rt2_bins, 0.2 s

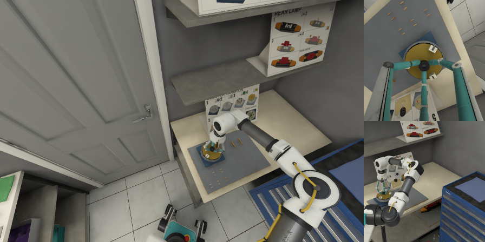R 592 -9 98, 1 1 -100, 31 95 1, 26, tips 0 -20 199, 16 9 199, -18 9 200. Base. Camera 186 22 919, 53 23 -82, 39 -92 0

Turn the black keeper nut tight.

0 129 128 128 128 128 176 214 128 123 129 134 131 130 122 132 130 128 128 128
